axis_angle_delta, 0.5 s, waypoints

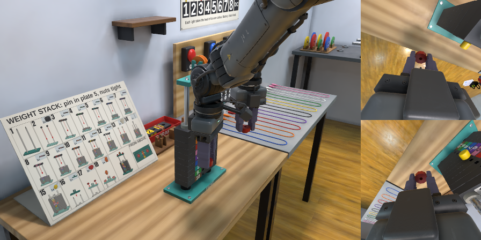R 101 -106 178, 0 0 -100, 63 78 0, 30. L 100 119 171, 0 0 -100, 19 -98 0, 30. Base. Camera -250 715 577, 54 -74 -40, -81 -59 0

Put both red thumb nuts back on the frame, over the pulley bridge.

right position: 2.4 1.5 12.1; rotation: 0.00 0.00 1.00 31.5; gripper: 0.1
left position: 2.4 -1.4 11.6; rotation: 0.04 -0.01 1.00 12.5; gripper: 0.0
